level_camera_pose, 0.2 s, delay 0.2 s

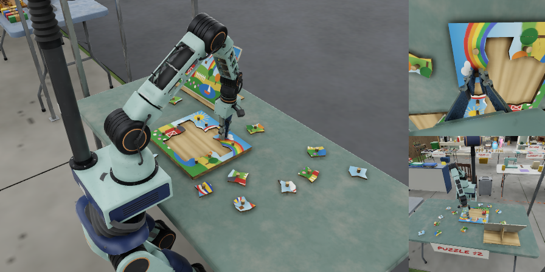R 47 976 1331, -10 99 9, -64 1 -77, 12. Base. Camera 1019, -2 59 80, 100 3 0
R512744583490599509436501423012 B500500500

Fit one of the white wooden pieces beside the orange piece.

R512744583490599509436501423034
